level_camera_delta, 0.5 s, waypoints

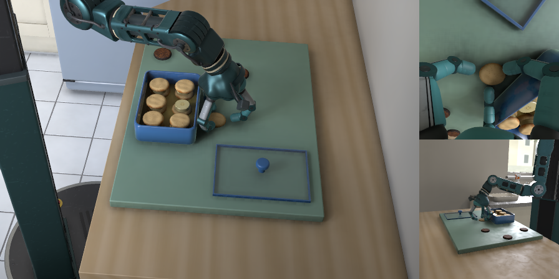R 58 898 934, -1 100 1, -100 -1 6, 48, tips 0 -32 136, 28 16 137, -28 16 137. Base. Camera 1829, 3 72 70, 100 -4 0

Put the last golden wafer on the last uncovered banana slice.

R501507500500500500496t500503500i497498500m503498500 B500500500
